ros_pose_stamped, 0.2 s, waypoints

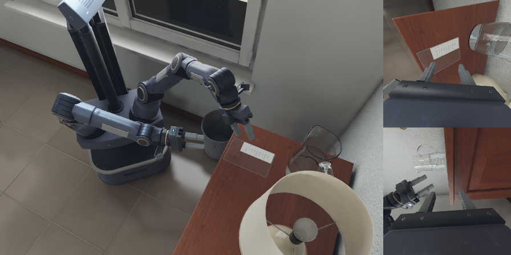R 509 323 804, 45 89 0, 1 0 -100, 58. L 574 462 896, 49 26 -83, 74 38 55, 58. Camera 1060 141 1808, -53 14 -84, 29 96 -3
right_pose: {position: {x: 0.5086, y: 0.3226, z: 0.8037}, orientation: {x: -0.688, y: 0.162, z: -0.167, w: 0.687}}
right_gripper: {position: 0.0584}
left_pose: {position: {x: 0.5744, y: 0.4622, z: 0.8961}, orientation: {x: 0.497, y: 0.818, z: 0.247, w: 0.150}}
left_gripper: {position: 0.0577}

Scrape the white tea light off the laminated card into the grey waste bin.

right_pose: {position: {x: 0.4989, y: 0.3037, z: 0.8039}, orientation: {x: -0.689, y: 0.162, z: -0.167, w: 0.687}}
left_pose: {position: {x: 0.5600, y: 0.4469, z: 0.9132}, orientation: {x: 0.498, y: 0.818, z: 0.245, w: 0.150}}
